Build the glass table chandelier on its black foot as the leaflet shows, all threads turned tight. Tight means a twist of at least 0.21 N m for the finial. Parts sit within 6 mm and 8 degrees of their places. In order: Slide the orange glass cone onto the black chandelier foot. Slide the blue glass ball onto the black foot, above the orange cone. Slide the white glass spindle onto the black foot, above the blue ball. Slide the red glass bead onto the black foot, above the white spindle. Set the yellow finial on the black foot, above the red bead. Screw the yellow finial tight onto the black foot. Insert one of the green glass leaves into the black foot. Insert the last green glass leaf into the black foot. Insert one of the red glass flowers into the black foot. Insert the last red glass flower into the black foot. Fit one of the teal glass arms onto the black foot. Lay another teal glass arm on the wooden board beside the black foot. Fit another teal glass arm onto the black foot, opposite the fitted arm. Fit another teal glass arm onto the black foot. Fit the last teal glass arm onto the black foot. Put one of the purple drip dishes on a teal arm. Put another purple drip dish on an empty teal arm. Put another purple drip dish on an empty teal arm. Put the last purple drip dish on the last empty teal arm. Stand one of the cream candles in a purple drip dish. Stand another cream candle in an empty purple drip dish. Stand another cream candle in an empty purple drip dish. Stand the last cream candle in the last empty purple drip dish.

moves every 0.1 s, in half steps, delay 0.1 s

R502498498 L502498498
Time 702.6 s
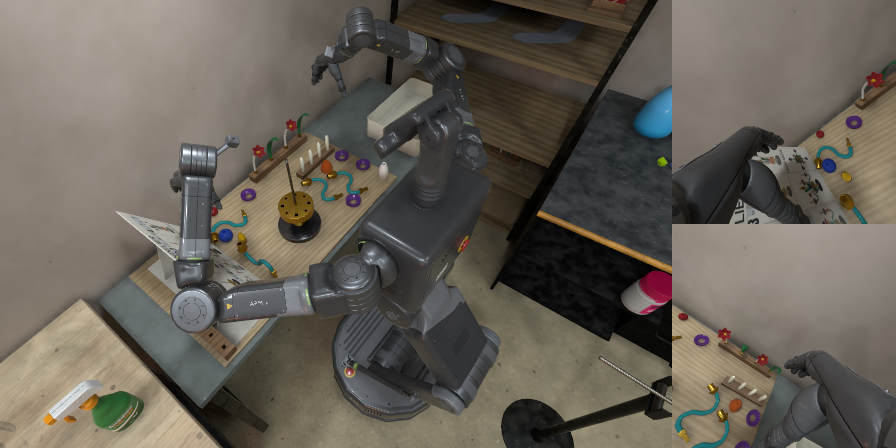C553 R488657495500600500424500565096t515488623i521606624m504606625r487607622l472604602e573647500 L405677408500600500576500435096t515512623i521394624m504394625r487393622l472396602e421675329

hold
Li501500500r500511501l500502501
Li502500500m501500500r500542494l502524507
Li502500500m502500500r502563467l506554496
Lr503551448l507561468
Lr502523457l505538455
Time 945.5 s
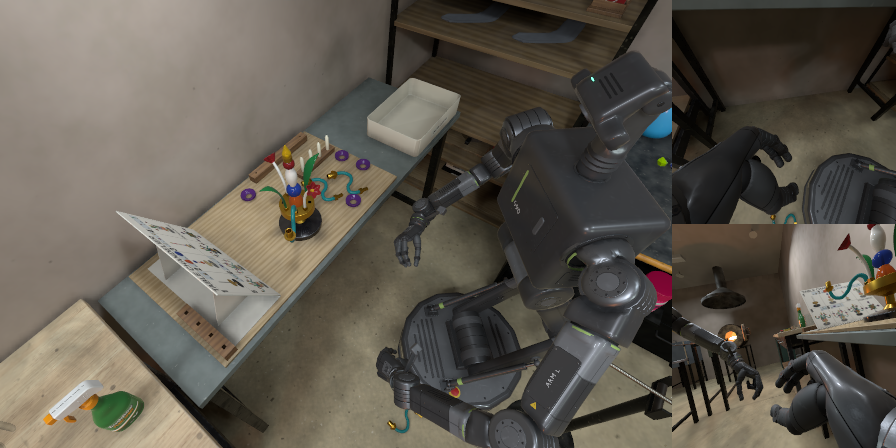C553 R555777411504545411412460475023t515528625i524565625m506565625r490541566l479539559e633723478 L540805333542584533584478450029t515475624i524431625m507431625r490460566l478461559e582705270

R543580558513508477500 L552594465487482515500
R545580560513508477500 L554594463483480517500
R545576562513508475500 L554594465481480517500
R545572564513508475500 L558594469477480517500
R547570568513508477500e501490512 L557588475475480517500
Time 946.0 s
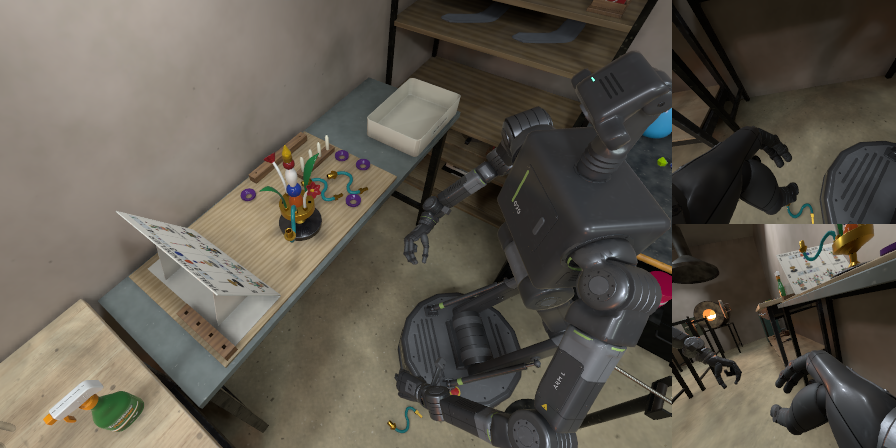C553 R567798427509554416404483479023t515528625i524565625m506565625r490541566l479539559e636722479 L554830323524594526594484468029t515475624i524431625m507431625r490460566l478461559e595717274

R548566571515508479500 L533552486481486511500
R548560575515508479500
R550556577515510477500 L496502498
R546550572513508479500
R530532548509504486500 L500500500
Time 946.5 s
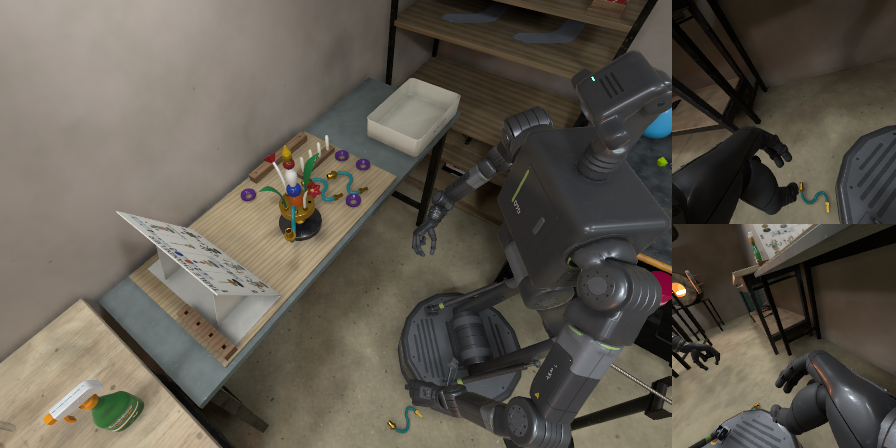C553 R579813444513561422401502486023t515528625i524565625m506565625r490541566l479539559e636720481 L558837321518596519596487476029t515475624i524431625m507431625r490460566l478461559e594719278

R509510516504502494500
hold
R498498498
hold
hold
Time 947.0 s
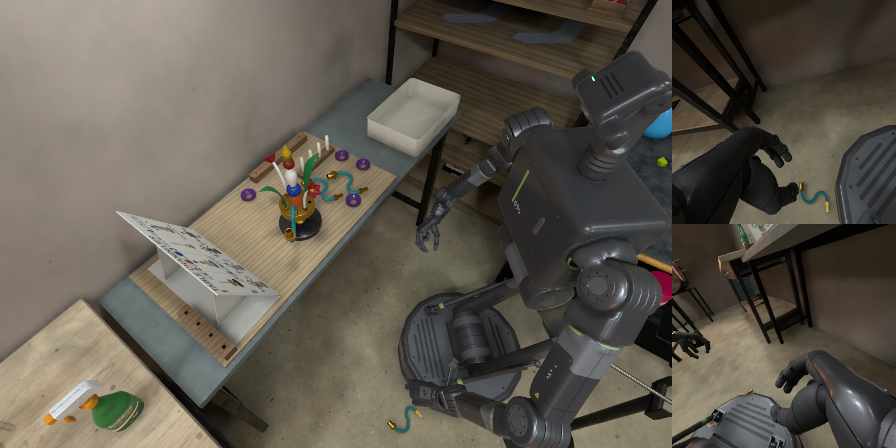C553 R582816449514562423401507487023t515528625i524565625m506565625r490541566l479539559e636720481 L558837321518596519596487475029t515475624i524431625m507431625r490460566l478461559e594719278

hold
L498500500
R496500498 L496500500
R496500496 L496502500
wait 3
R498500500
R498504500 L498504500
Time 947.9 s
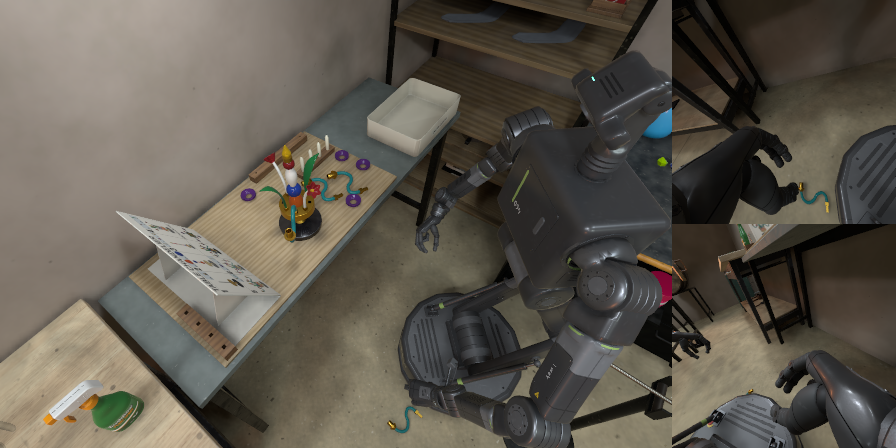C553 R581816448514562423401507487023t515528625i524565625m506565625r490541566l479539559e635720481 L558837321518596519596487475029t515475624i524431625m507431625r490460566l478461559e594719278

R498510500e506516492 L498510500e502512498
R500518500e511526489 L500520500e500522496
R500526498e513536489 L500528498e498528494
R500532500e509540488 L498532498e498534496
R498540500e507548486 L498540500e498542498
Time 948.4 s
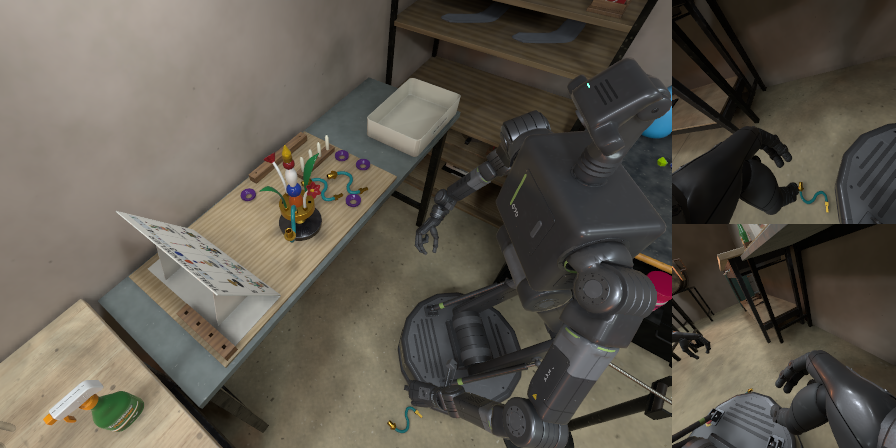C553 R582821448514562423401507487023t515528625i524565625m506565625r490541566l479539559e637727478 L558842321518596519596487475029t515475624i524431625m507431625r490460566l478461559e594725278

R498546500e503552484 L500548500e500548500
R498552500e497556482 L500554500e504554504
R500554498e495556482 L500554500e506554504
R500550500e497552486 L500550500e502550502
R500542500e500546492 L502546498e496544498
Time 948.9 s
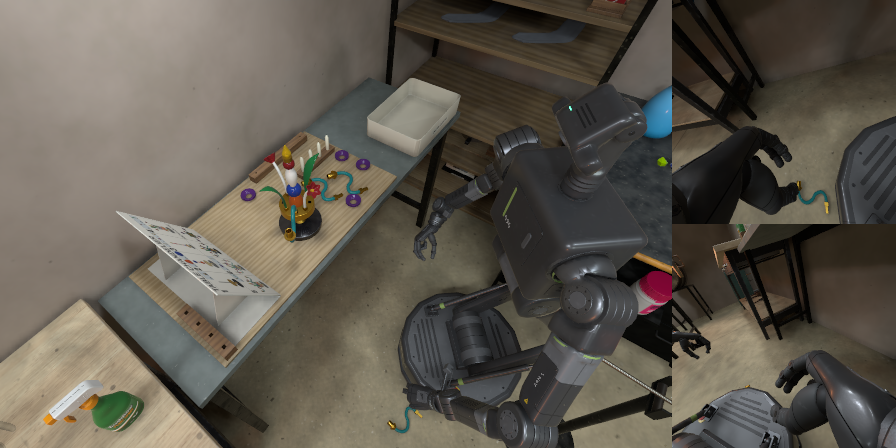C553 R582834448514562423401507487023t515528625i524565625m506565625r490541566l479539559e636741474 L558855322518596519596487475029t515475624i524431625m507431625r490460566l478461559e595738279

R500540500e502544494 L500542498e494542496
R500538500e504542496 L500540498e492540492
R500540500e502544494 L500542500500500498500e490540492
R500544500e500546492 L500546500e492544494
R500546500500500498500e498546492 L500546500e494546496
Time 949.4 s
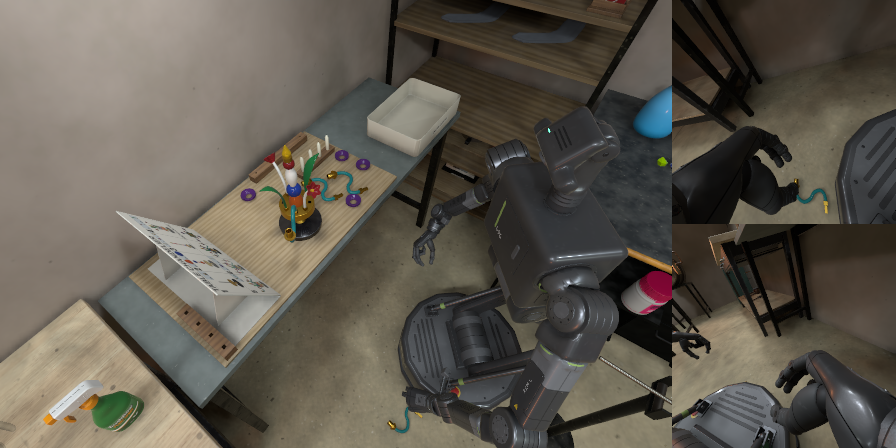C553 R582846448514562423401507487023t515528625i524565625m506565625r490541566l479539559e637753472 L558868321519596519596486475029t515475624i524431625m507431625r490460566l478461559e593749277

R500544498e498544494 L500544500e492544494
R498540500e500542496 L500540500e490542492
R498542500e498544494 L500544500e492544494
R500542500e498544492 L500544500e492544494
R500542500e498544492 L502542500e490544492
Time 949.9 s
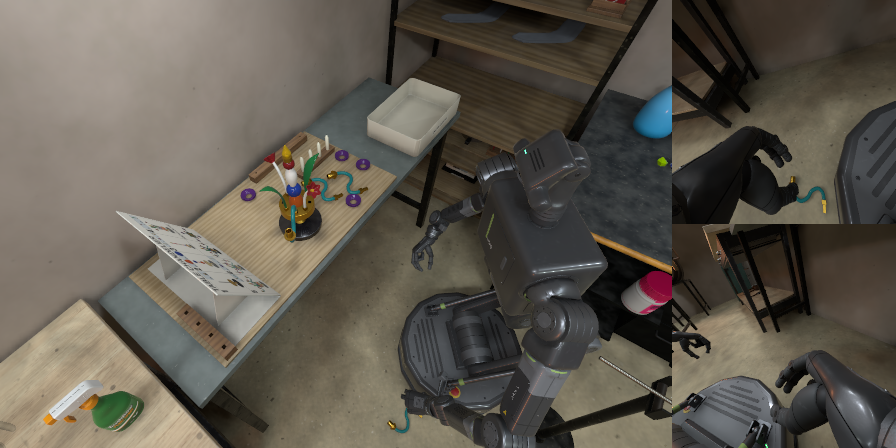C553 R582858448515562423401508487023t515528625i524565625m506565625r490541566l479539559e636764471 L559880322519596519596486475029t515475624i524431625m507431625r490460566l478461559e591761276

R500540500e500542494 L500540498e489542489
R500544500e496544494 L500544500e490546492
R500544500e498544494 L500544500e490546492
R500542500e500542494 L502542500e491544490
R500542500e498544494 L500544500e491546490
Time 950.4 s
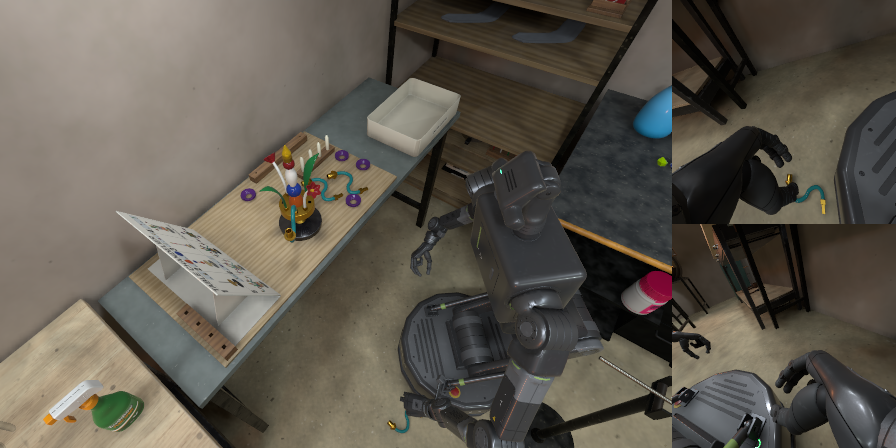C553 R582868448515562423401508487023t515528625i524565625m506565625r490541566l479539559e635776469 L559890321519596519596486475029t515475624i524431625m507431625r490460566l478461559e588773273

R500540498e500542494 L498542500e489546489
R500542498e498544494 L500544500500500498500e491546490
R500544500e496544492 L500544500e491546490
R500544500e494546492 L500544500e491548490
R498542500e496544492 L500542500e491546488
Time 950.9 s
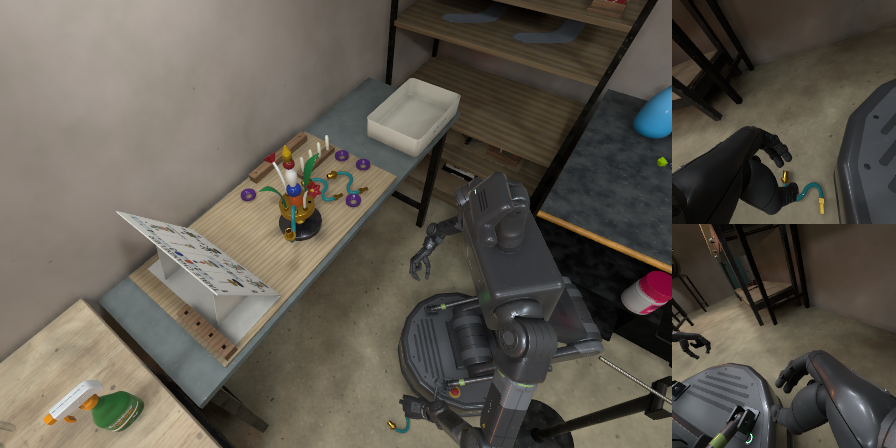C553 R583879448515562423401508487023t515528625i524565625m506565625r490541566l479539559e635787467 L559902321520596519596485475029t515475624i524431625m507431625r490460566l478461559e585785271

R498542500e498544494 L500540500e491546488
R500540500e498544494 L500540500e489546485
R500540500e498544492 L498540500e489546485
R500542500e496546492 L500544500e493550488
R498544500e496546492 L498544500e493550488
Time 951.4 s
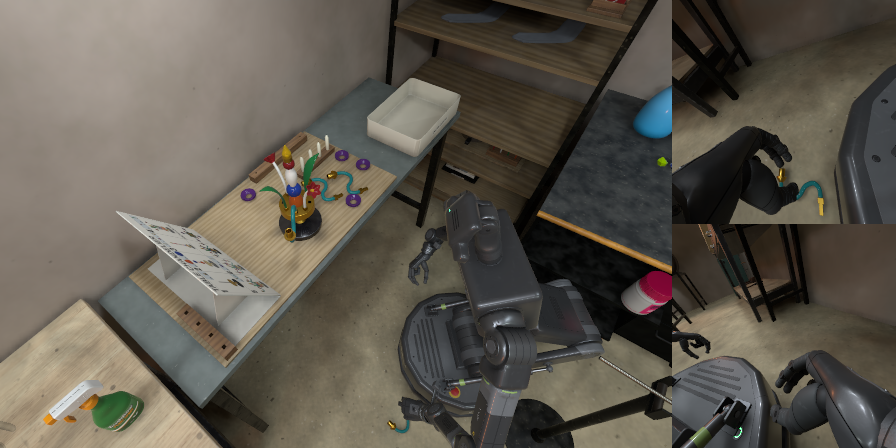C553 R583892448515562423401508487023t515528625i524565625m506565625r490541566l479539559e634799465 L559914321520596519596485475029t515475624i524431625m507431625r490460566l478461559e583797267

R498540500e498544492 L498540500e491548486
R498540500e499544490 L496538500e491548486
R498536500e499544488 L498536500500500502500e493546484
R498532500e503540490 L496530502e491544482
R496524500500500502500e505534490 L496522500e493536480
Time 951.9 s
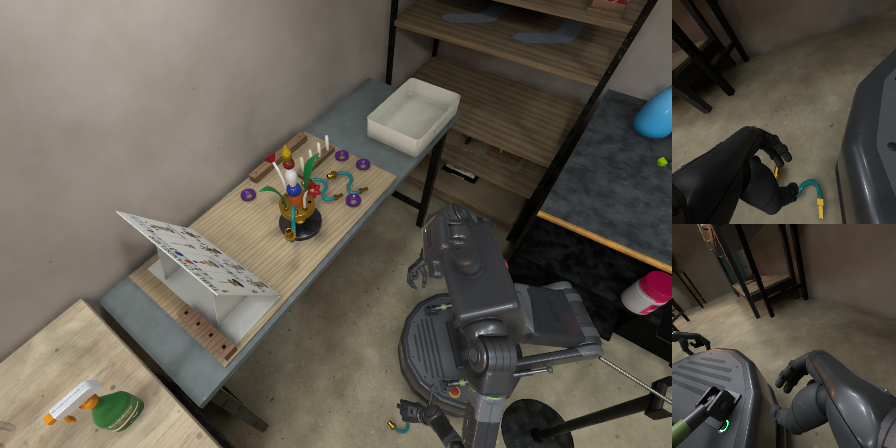C553 R582901448515562423401508487023t515528625i524565625m506565625r490541566l479539559e634810463 L559923321519596519596486475029t515475624i524431625m507431625r490460566l478461559e580809263

R496516500e503526490 L496516498e497524486
R496508500e501516490 L496508500502500502500e500512494
R498502500 L496500502e502504500
hold
hold
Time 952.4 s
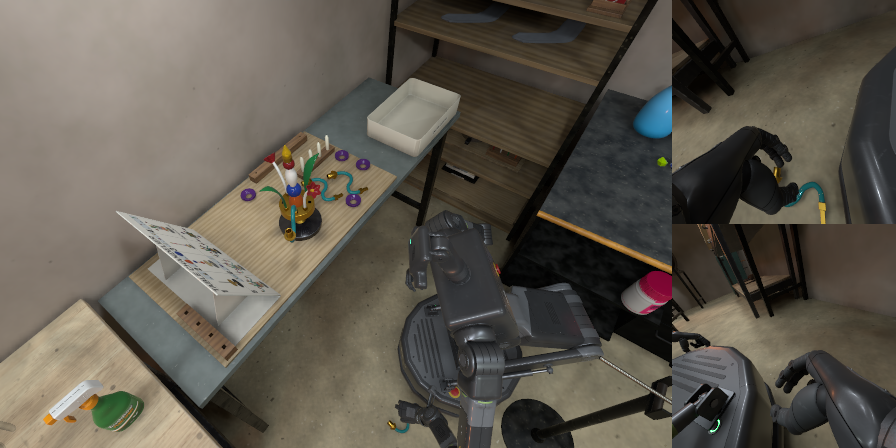C553 R581903448514562423401507487023t515528625i524565625m506565625r490541566l479539559e634814461 L557925321518596520596487475029t515475624i524431625m507431625r490460566l478461559e580812261

hold
hold
hold
B494496495
B484490486
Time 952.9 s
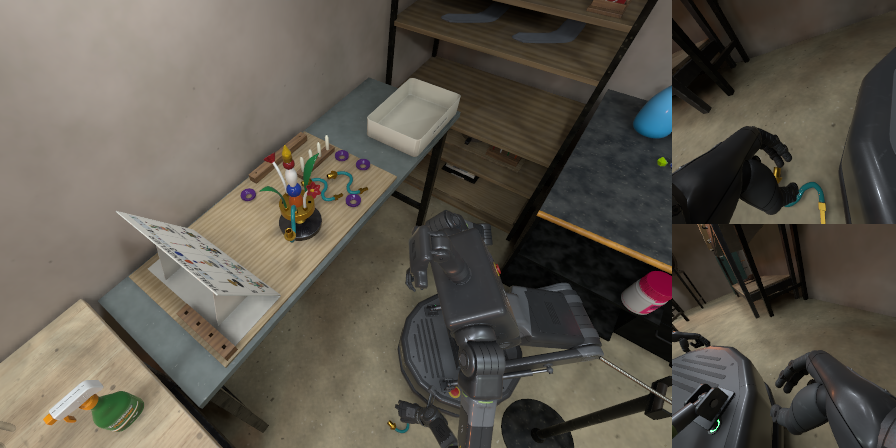C553 R583904449514563423401507488023t515528625i524565625m506565625r490541566l479539559e635814462 L558926323519596520596487474029t515475624i524431625m507431625r490460566l478461559e580812262

R504500500500500502500 B476485479
R504500502 B477486481
L502500500 B488493490
hold
hold
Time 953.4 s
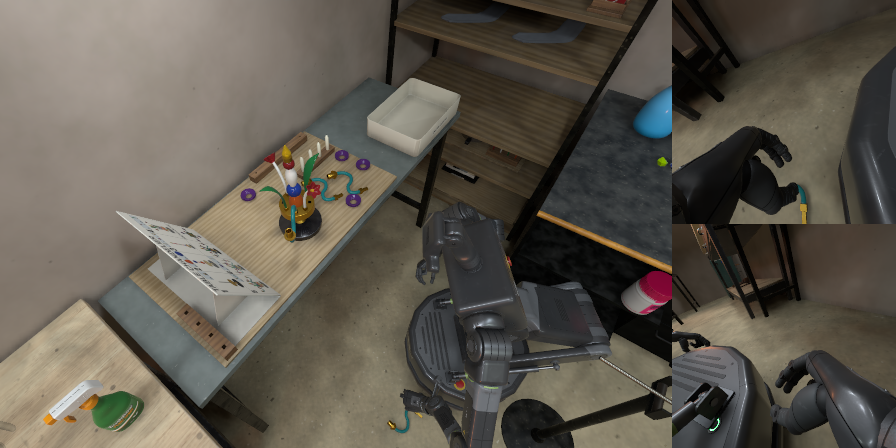C553 R594904456510563423400506492023t515528625i524565625m506565625r490541566l479539559e647814466 L563926330519596519595487470029t515475624i524431625m507431625r490460566l478461559e582812269

hold
hold
hold
hold
hold
L493518478494480502500t500498500i500502500m500502500
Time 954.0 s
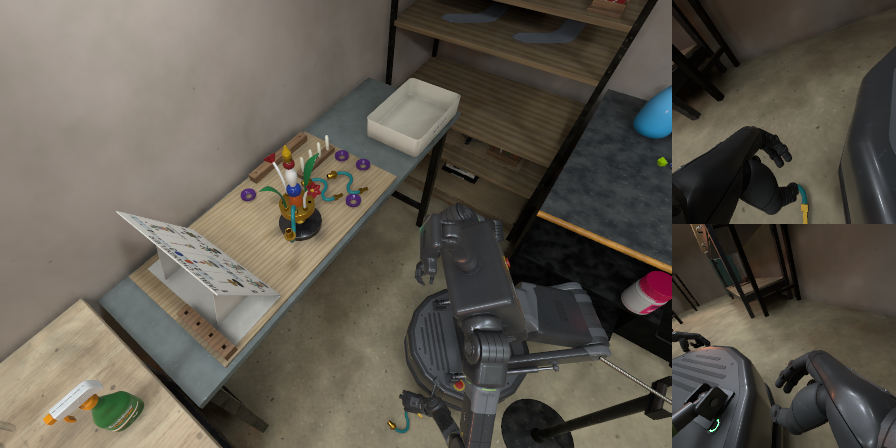C553 R593904456510563423401506492023t515528625i524565625m506565625r490541566l479539559e647814466 L563926330519596519595487470029t515475624i524431625m507431625r490460566l478461559e582812269

L488536455486460503500t500497500i499502500m500501500l501500500
L487550449484452503500t501488498i499506499m499505499r500500498l501500499
L486556453482450503500t500499500i500501500m499500500r499500500l501500500
L488564463482448501500t500491498i500505499m500505499r500500498l500500499
L493568474482450499500t499505501i500498500m501499501r500500501l500500501
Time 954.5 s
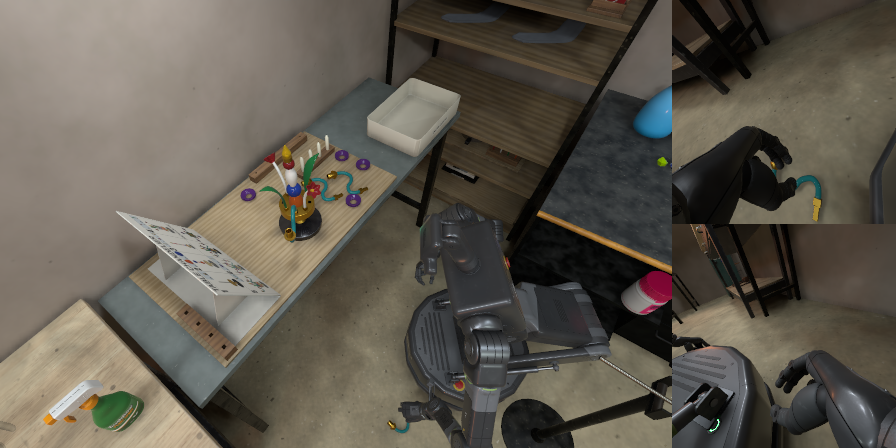C553 R593904456510563423401506492023t515528625i524565625m506565625r490541566l479539559e647814466 L559937320512598513599487507019t516469623i524435625m506434624r490460565l479461559e587821277

L497570484486466499500
L498572492492484500500i500497501
L498566498
L500554500498498500500
L502530500
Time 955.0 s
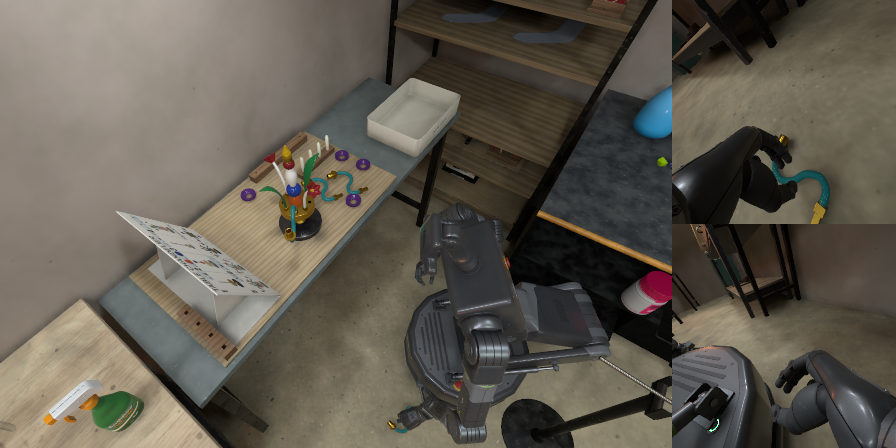C553 R593904456510563423401506492023t515528625i524565625m506565625r490541566l479539559e647814466 L558956317510599508595488529024t515473624i523434626m507434625r490460566l479461560e588832296

L500510500
hold
hold
hold
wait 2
L500514498504500500500
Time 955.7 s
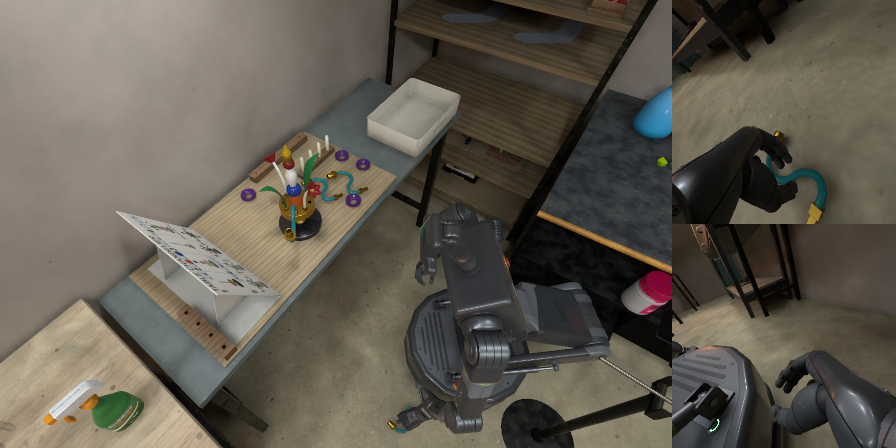C553 R593904456510563423401506492023t515528625i524565625m506565625r490541566l479539559e647814466 L558958317510599507595488529024t515473624i523434626m507434625r490460566l479461560e588833298

L500528498506500500500
L500530500506500500500
R500498500 L500524500504500500500
L500518498
L500512500502500498500
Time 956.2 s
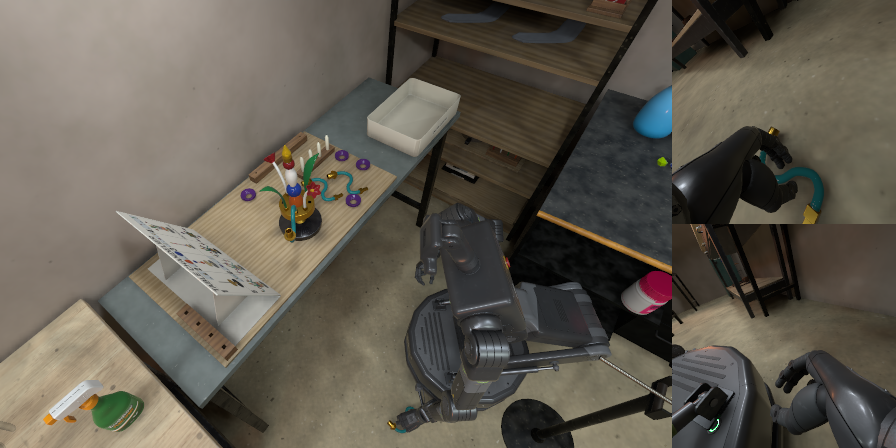C553 R593904456510563423401506492023t515528625i524565625m506565625r490541566l479539559e647814466 L558964317510599511595487528024t515473624i523434626m507434625r490460566l479461560e586837311

hold
L500502500
hold
Lm499498501
Lm499497501
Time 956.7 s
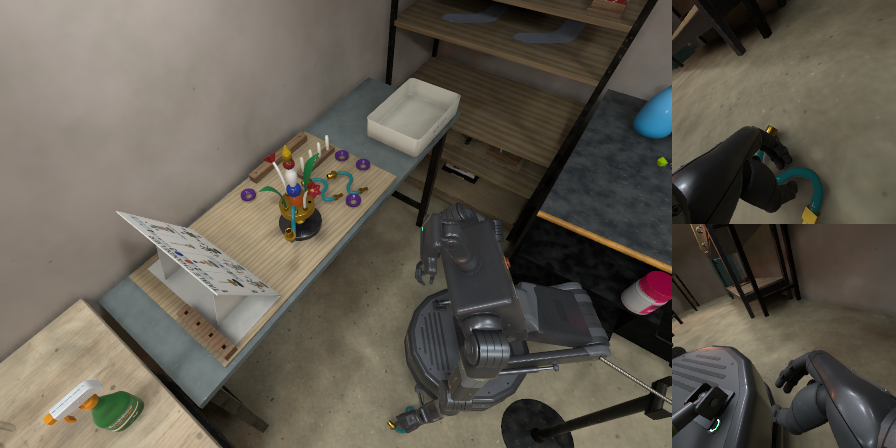C553 R593904456510562423401506492023t515528625i524565625m506565625r490541566l479539559e647814466 L558965316510599512595487528023t515473624i524435625m506435624r490460566l479461560e585838315

Li501498500
Lm500496501
Lt500496500i500504500m500503501
Li500503500
Lt500496500i500504500
Lt500501500i500504500m500504500
Li500504500m500504500
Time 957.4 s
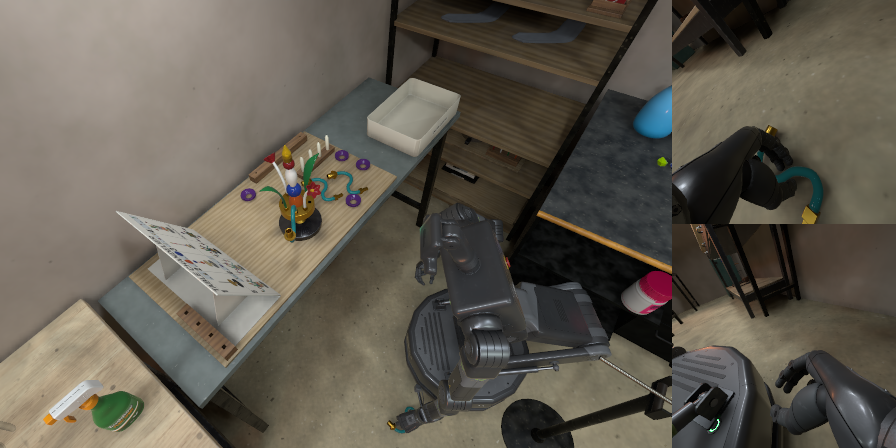C553 R593904456510562423401506492023t515528625i524565625m506565625r490541566l479539559e647814466 L558965316510599512595487528016t515470624i524439625m506438625r490460566l479461560e585838315

Li500504500m500504500
Li500504500m500504501
Li500504500m500499500
Li500505500m500498500
Li500505500
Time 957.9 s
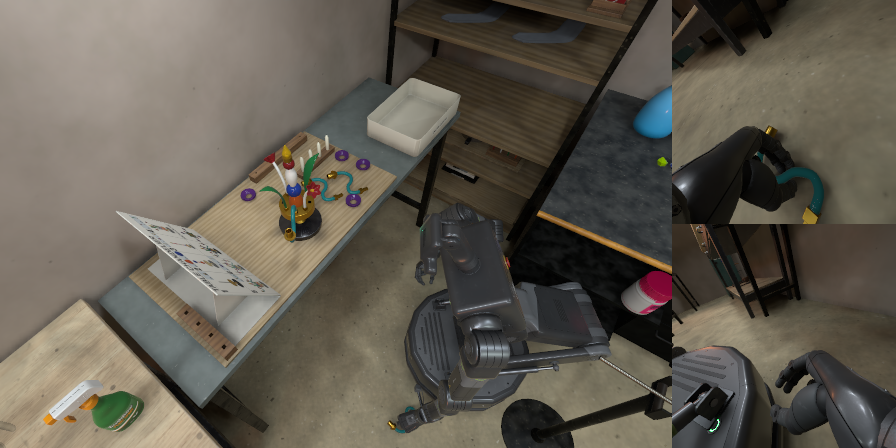C553 R593904456510563423401506492023t515528625i524565625m506565625r490541566l479539559e647814466 L558965316511599512595486528013t515471624i524446626m506441624r490460566l479461560e585838315

Lt500499500
Lt501488497i499504498m500504499r500500499l500500499
Lt502477493i497508496m500509497r500500497l500500497
Lt503470488i497512493m499513494l501500497
Lt504474489i497514493r500500497
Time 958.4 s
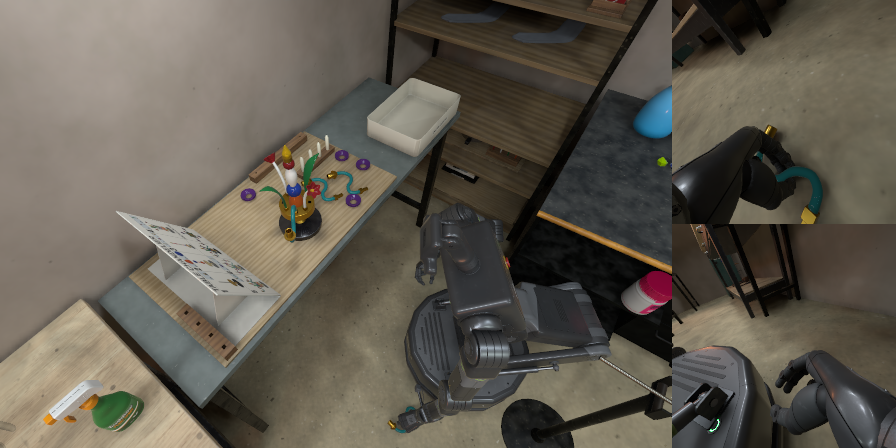C553 R593904456510563423401506492023t515528625i524565625m506565625r490541566l479539559e647814466 L559965317511599512595486528007t514467623i524447625m506443624r490460564l479461557e585838315

Lt504474489i496515493m499512494r500500497l501499498
Lt504474490l501500498
Lr500500497l500500498
Li499517493m500511495r500500497l500500498
L502498498
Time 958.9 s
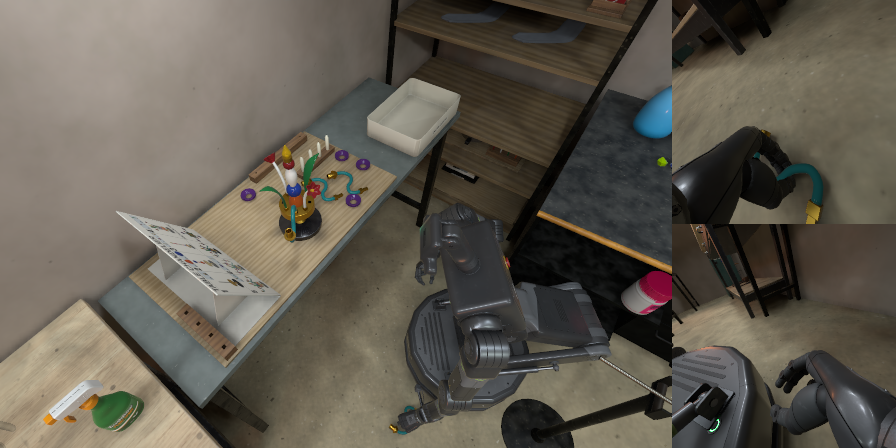C553 R593904456510563423401506492023t515528625i524565625m506565625r490541566l479539559e647814466 L558965317511599512595486528007t515466623i521445625m505444624r490460560l479461554e585838315

L504492498t502475489i499518492m500510495r500499497l500499498
L502484500
L498472500i496515493
L498462500t503473489r499499499l500499499
L500444498
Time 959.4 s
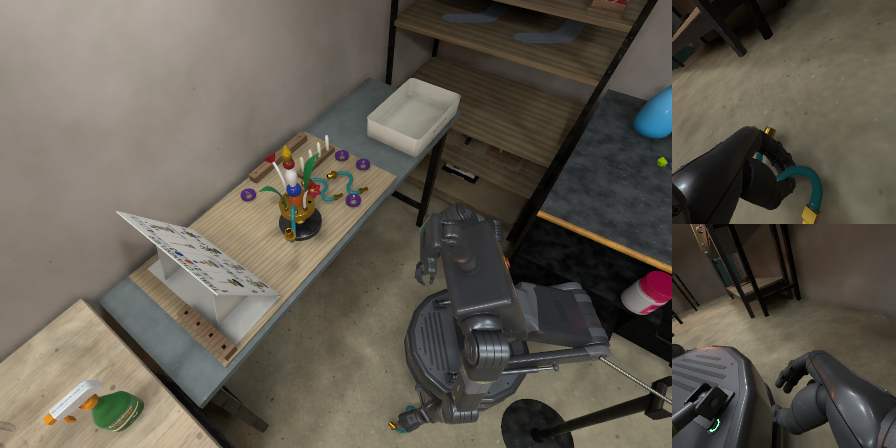C553 R593904456510563423401506492023t515528625i524565625m506565625r490541566l479539559e647814466 L558960316511599512595486528007t514467623i524447625m506444624r490459557l479459552e588834301

L500428500e509456404
L500418500m500511494r500498499l500499499e503452410
L500420504e500454424
L502420504502500500500
L502422502
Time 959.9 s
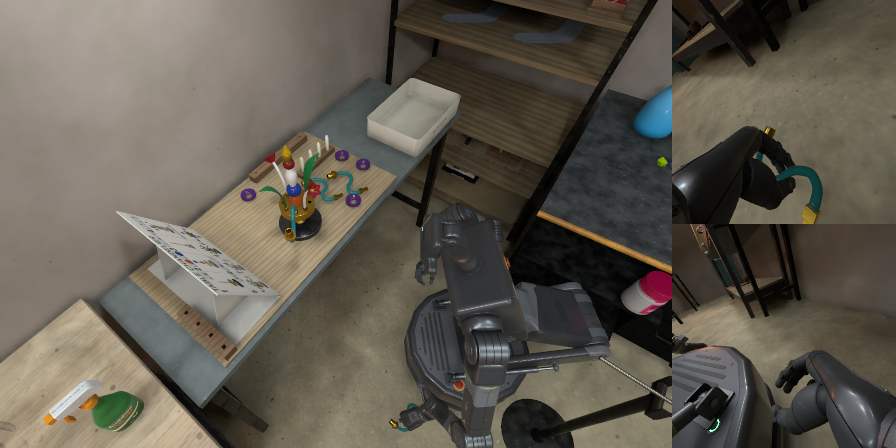C553 R593904456510563423401506492023t515528625i524565625m506565625r490541566l479539559e647814466 L559941316511599511595486528007t514467623i524447625m507444624r490457556l478458551e589823279

L500424502
L500434502
L500460502
hold
L500496502
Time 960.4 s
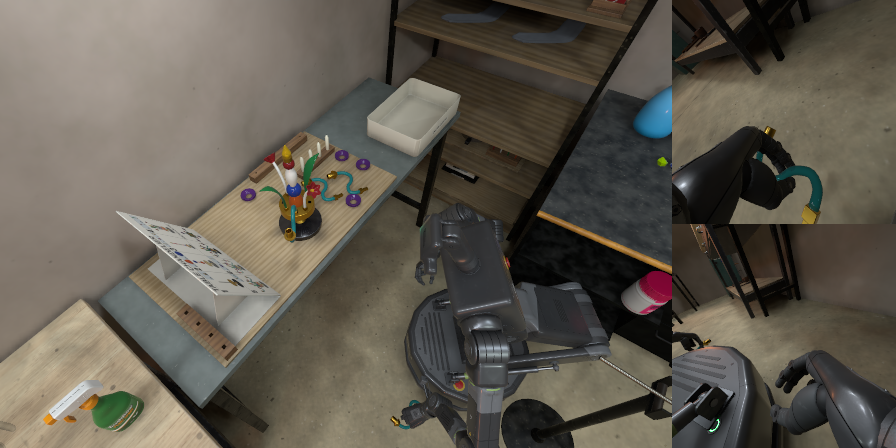C553 R593904456510563423401506492023t515528625i524565625m506565625r490541566l479539559e647814466 L559928316511599512595486528007t514467623i524447625m507444624r490457556l478458551e590815271

hold
L500498500
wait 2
R500496500 L498496500
R498492500e500496496 L496490500e502492502
R496484500500500502500e500490492 L496480500500500502500e508482504
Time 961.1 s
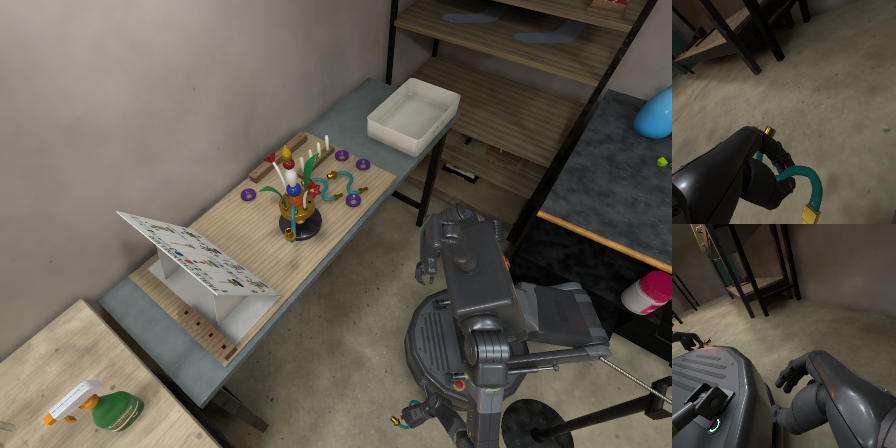C553 R593903456510563423401506492023t515528625i524565625m506565625r490541566l479539559e647813466 L558927316511599512595486528007t514467623i524447625m507444624r490457556l478458551e590814270

R496476500e500484492 L496472500e514474509
R498468500e500476494 L498468500e515468511
R498462500e502468494 L498460500e515460513
R500456500500500500500e504462496 L498454500500500502500e515452511
R500448500e508458496 L498448500t504474490m498512494e516448509
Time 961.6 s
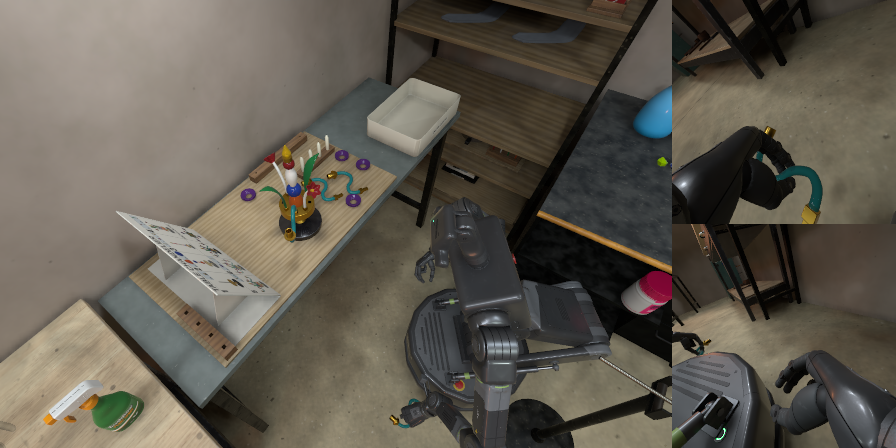C553 R592895456509563423400505492023t515528625i524565625m506565625r490541566l479539559e648806464 L557919316509599512595487528007t514467623i524447625m507444624r490457556l478458551e594805273

R500442500e512454497 L498442502e516446505
R500450500500500500500e508458496 L500448500e516450507
R500458500e502460498 L500456500e513454511
R500456500e502460500 L500456500e511454511
R498454500e504458500 L500452500e510452508
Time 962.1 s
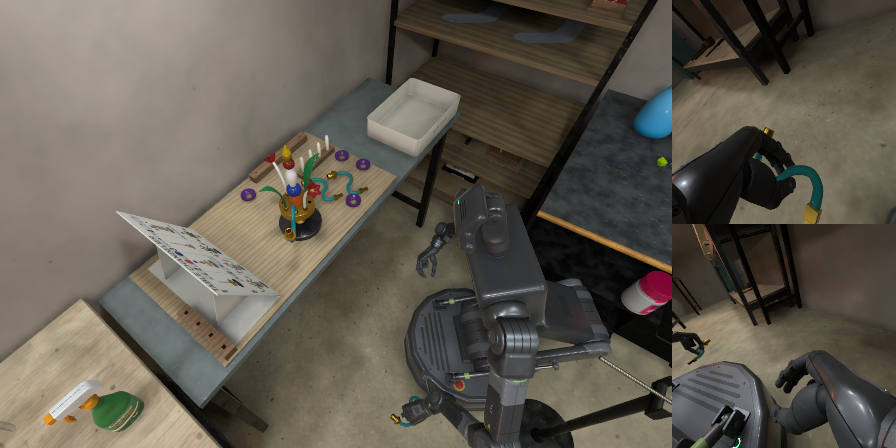C553 R592881456509563422400505492023t515528625i524565625m506565625r490541566l479539559e649795463 L557905316509599512595488528007t515467624i524447625m505444624r490457556l478458551e597792275

R500458500e502460500 L500456500e509454510
R500458500e502462498 L502458500e509456510
R500458500e502462498 L502460500e509456510
R500456500e504460500 L500456500e510456508
R500458500e504460500 L500456500e510456508
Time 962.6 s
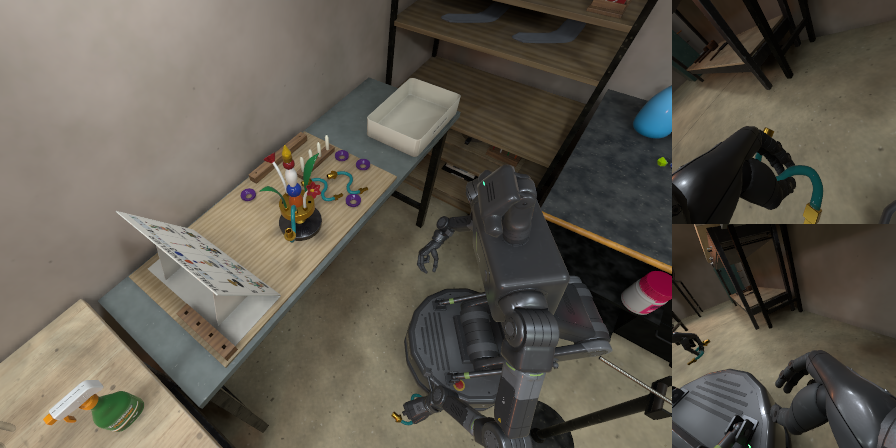C553 R592870456509563422400505492023t515528625i524565625m506565625r490541566l479539559e650785463 L557894316509599512595488528007t515467624i524447625m505444624r490457556l478458551e600780277

R500458500e502460500 L498456500e510456508
R500460500e500460500 L502460500e507458510
R500456500e504460498 L500456500e508456508
R502456500e504460498 L502456500e508456506
R502456500e504460500 L500456500e508456508
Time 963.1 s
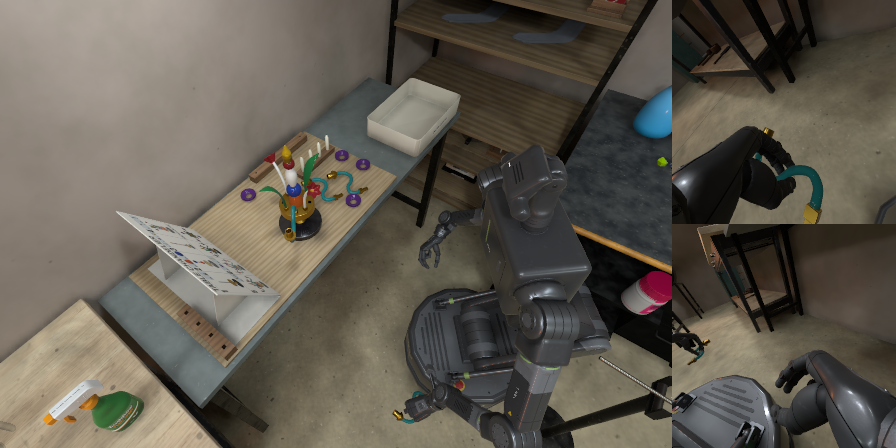C553 R592860456509563423400505492023t515528625i524565625m506565625r490541566l479539559e651774463 L557883316509599512595488528007t515467624i524447625m505444624r490457556l478458551e602768279

R500460500e500460500 L500460500e507458510
R498456500e502458500 L500456500e506454508
R500456500e502458500 L500456500e506456508
R500454500e504458500 L500456500500500498500e508454506
R500454500e504458498 L502454500e508456504
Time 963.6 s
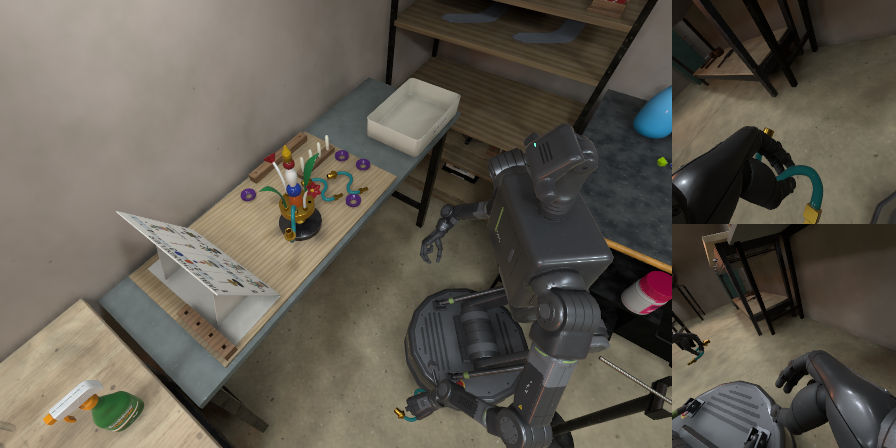C553 R592848456509563423400505492023t515528625i524565625m506565625r490541566l479539559e652764463 L557872316509599512595488528007t515467624i524447625m505444624r490457556l478458551e604757282

R500458500e502460498 L500456500e506456504
R500458500e502460498 L500458500e506456504
R500460500e500460500 L500460500e506458506
R500456500e504458500 L502456500e506456504
R500456500500500498500e502458500 L502456500e506456504
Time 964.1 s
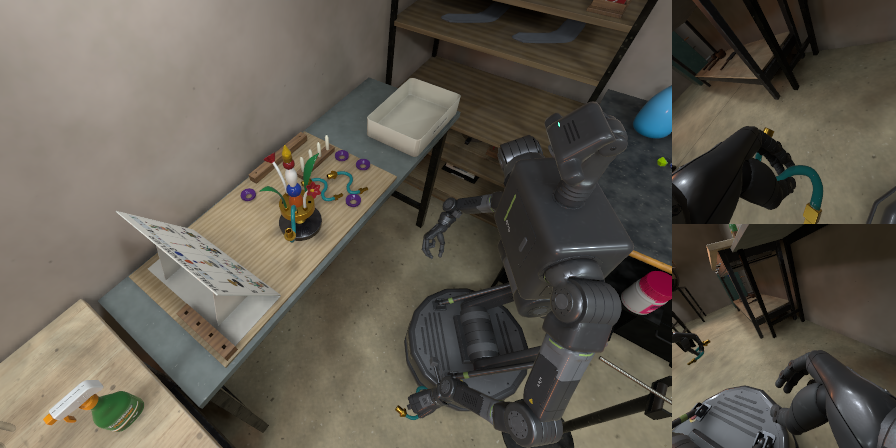C553 R593838456509563422400505493023t515528625i524565625m506565625r490541566l479539559e652753463 L558862316509599512595487528007t515467624i524447625m505444624r490457556l478458551e605746283

R500454500e502458498 L500456500t502474489e506456504
R500456500e500458498 L500456500e504456504
R500456500e502456498 L500454500e504454502
R500458500e500458498 L500458500498500498500e504456504
R500458500e500458498 L500458500e504458504
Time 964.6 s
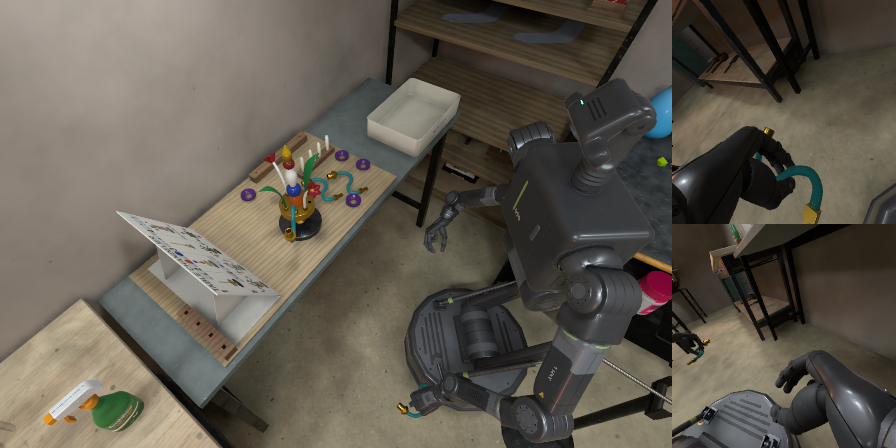C553 R593826456509563423400506493023t515528625i524565625m506565625r490541566l479539559e653742462 L558849316510599512595487528007t514467624i524447625m505444624r490457556l478458551e606734284

R500458500e500460498 L500460500e506458504
R500462500e496460498 L500462500e506460506
R500468500e490460499 L500468500e503464512
R500476500e490470499 L500476500e503472510
R498484502e496482498 L500484500e504482504
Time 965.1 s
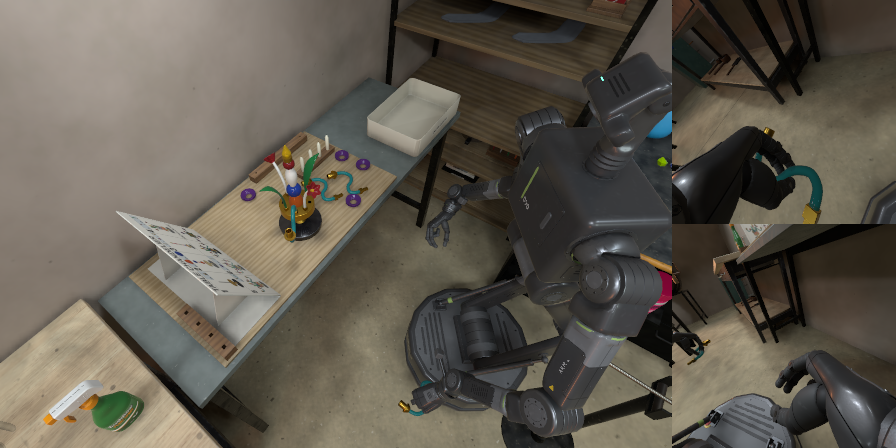C553 R593817455509562422400506493023t515528625i524565625m506565625r490541566l479539559e651732462 L558841316510599512595487528007t514467624i524447625m505444624r490457556l478458551e607725287

R500492500500500498500e500494498 Le504492498
hold
R500496500 Lt503474490m501512493
L498496500
hold
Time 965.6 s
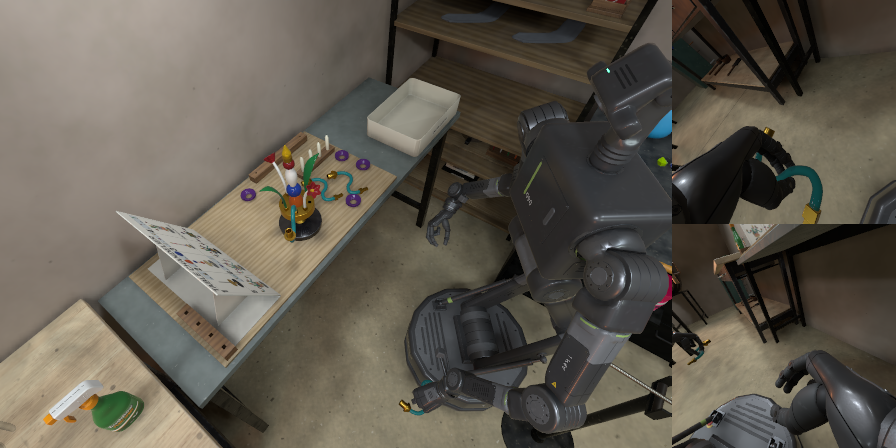C553 R593816456510562423400506493023t515528625i524565625m506565625r490541566l479539559e651731461 L559840316510599512595487528007t514467624i524447625m507444624r490457556l478458551e608724287

hold
R482458505503492512500 L461478516506512506500
R464416508505486524500 L424456530511526513500
R454394502505482528500 L406440539511532517500
R455396488501482526500 L412438538511534519500
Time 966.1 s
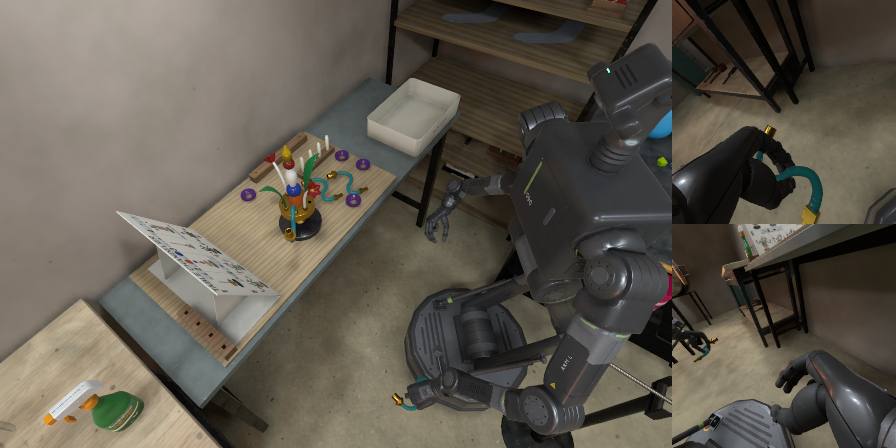C553 R589805457508565425401496486023t515528625i524565625m506565625r490541566l479539559e656729462 L549834320506599515598491517007t514467624i524447625m508444624r490457556l478458551e603721285

R455398478499480526500 L414434540511534519500
R455398472495480526500 L416428538509536518500
R460400466493480524500 L420424538509538518500e455468484
R460400462493480524500 L422420536509538518500e455464484
R462400460491478524500 L428416534507538518500
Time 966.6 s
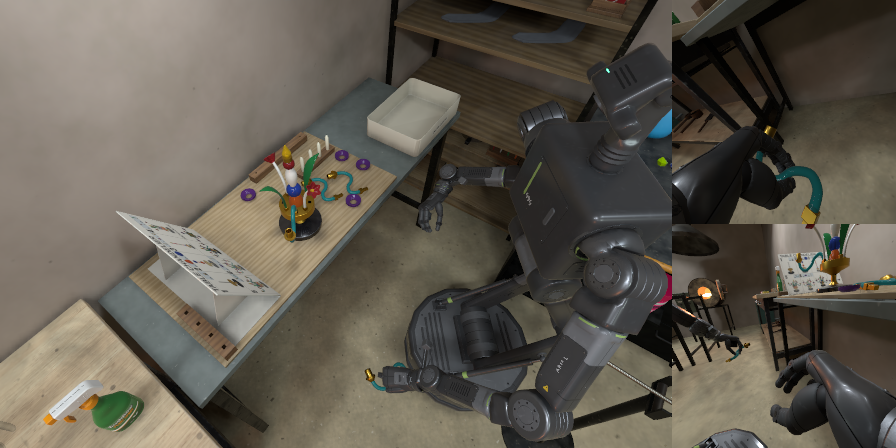C553 R578780450506566425408474469023t515528625i524565625m506565625r490541566l479539559e658728463 L527816331496597523598508484007t514467624i524447625m508444624r490457556l478458551e592714281

R464402460491478522500 L434414531505540518500
R464402460491476520500 L436408529503542518500t504474490
R466402460491476520500 L443404523503542518500
R466400462489476519500 L447398521501544518500
R466398466489474519500 L453394518499544518500
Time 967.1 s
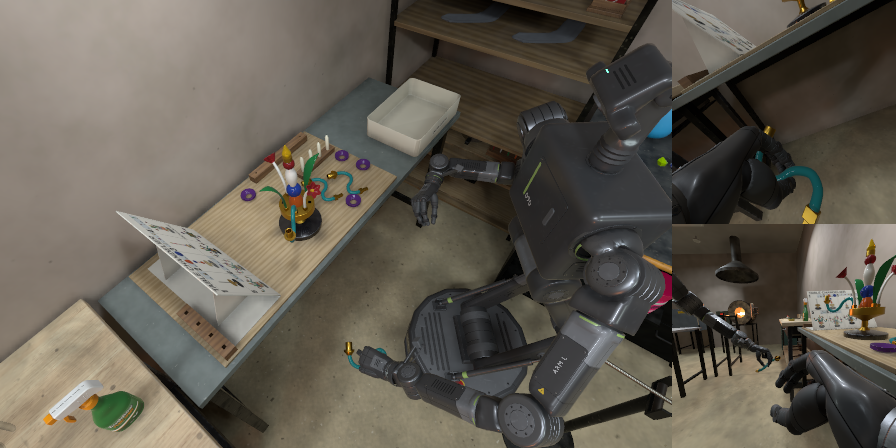C553 R569754439510562422423455454023t515528625i524565625m506565625r490541566l479539559e652730467 L511793338490595529584524451007t515467624i524447625m508444624r490457556l478458551e585705277

R463398472493472520500 L457390510497546518500e469450482
R459398480495474520500 L464390504495546516500
R452398490497476520500 L470386494491546514500
R448400499499478518500 L477388485489544511500
R445402511503482516500 L481388471488542509500e477434481
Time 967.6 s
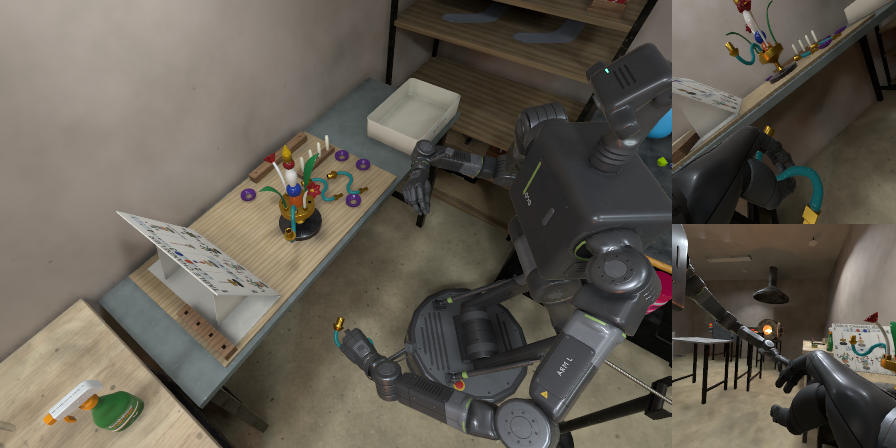C553 R557725434519561423447440440023t515528625i524565625m506565625r490541566l479539559e632730475 L500762338489595528549530418007t515467624i524447625m508444624r490457556l478458551e578691272

R443404521505486516500 L488388465486540507500
R442408529507492516500 L494392456482534503500
R442410535507496514500 L499396450480530501500
R446412539507500512500 L501400442480524497500
R448412543507504512500 L505402438480518495500t504473489i496513494m497513493e493438486
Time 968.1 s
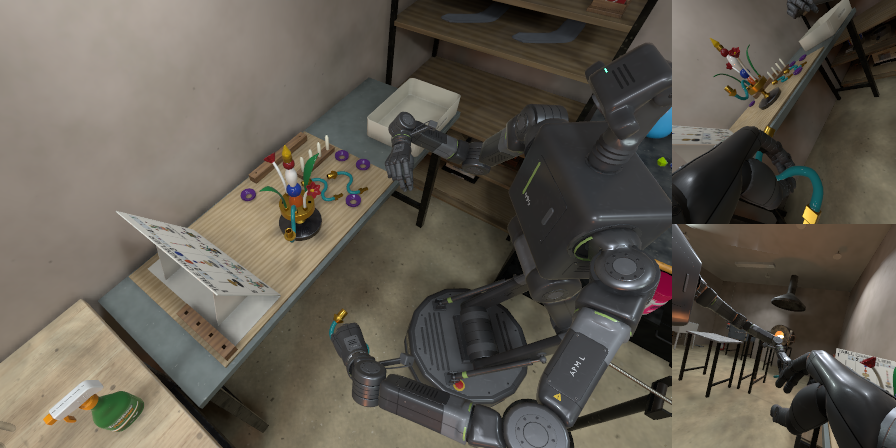C553 R544704441517568428459438433023t515528625i524565625m506565625r490541566l479539559e608722486 L499738328492598517523518405007t515467624i524447625m508444624r490457556l478458551e574675268

R454410546507508514500 L507404432480512493500e501438484
R458410548507508514500 L511408432480508491500e505444486
R463408550505510514500 L516408431481504489500i498515494m501511494e507450488
R467408550503512512500 L520412431481500487500e511454489
R471406553503512514500 L522412429483496487500e511456489
